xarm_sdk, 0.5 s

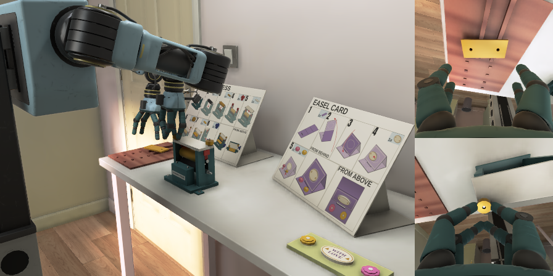R 404 66 147, -12 2 -99, -19 -98 0, 17, tips 19 -16 130, 19 17 131, -19 5 127, -19 -5 127. L 467 326 85, -18 -4 -98, 24 -97 0, 109, tips 19 62 131, 19 -63 131, -19 -63 131, -19 63 131. Base. Camera -228 -994 479, 57 78 -27, 80 -60 -3
right.set_servo_cartesian([404.5, 65.9, 147.1, 179.9, 7.3, -10.7])
right.set_gripper_position(131)
right.move_thumb(19.0, -16.2, 129.9)
right.move_index(18.6, 17.2, 130.8)
right.move_middle(-18.6, 4.7, 126.9)
right.move_ring(-18.6, -4.7, 126.8)
left.set_servo_cartesian([466.9, 326.5, 85.3, -179.7, 10.9, 13.7])
left.set_gripper_position(826)
left.move_thumb(19.0, 62.2, 130.9)
left.move_index(18.6, -62.6, 131.0)
left.move_middle(-18.6, -63.0, 131.1)
left.move_ring(-18.6, 62.8, 131.1)
base.move(0.0, 0.0, 0.0)

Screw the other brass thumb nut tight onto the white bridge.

right.set_servo_cartesian([419.8, 79.6, 147.5, 179.7, 6.9, -83.3])
right.set_gripper_position(17)
right.move_thumb(18.8, 12.6, 113.7)
right.move_index(18.6, -26.7, 99.8)
right.move_middle(-18.6, -24.9, 103.2)
right.move_ring(-18.6, 25.3, 102.5)
left.set_servo_cartesian([466.6, 326.2, 85.6, -179.7, 10.9, 13.7])
left.set_gripper_position(827)
left.move_thumb(19.0, 62.4, 130.9)
left.move_index(18.6, -62.5, 131.1)
left.move_middle(-18.6, -62.3, 131.0)
left.move_ring(-18.6, 62.4, 130.8)
